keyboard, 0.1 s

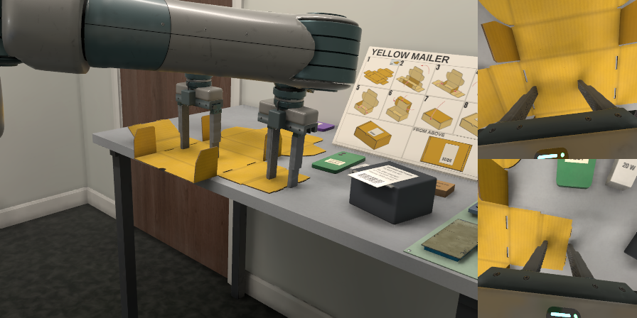R 104 389 1060, -3 100 4, 71 5 -71, 51. L -95 388 1259, 0 100 0, 71 0 -71, 105. Base. Camera 403, 1 31 95, 100 -2 0

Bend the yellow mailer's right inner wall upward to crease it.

R> r6 w1 x1
